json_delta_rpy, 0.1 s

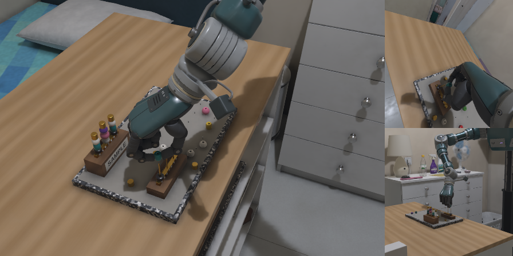R 534 30 85, 0 0 -100, 77 64 0, 2, tips 18 33 107, 19 57 108, 6 43 69, -10 41 62, -21 40 56. Base. Camera 276 401 571, 33 -66 -68, -90 -45 -1

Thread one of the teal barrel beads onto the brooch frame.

{"arm": {"position": {"x": -0.2, "y": 1.1, "z": -0.2}, "grip": 0.00}}
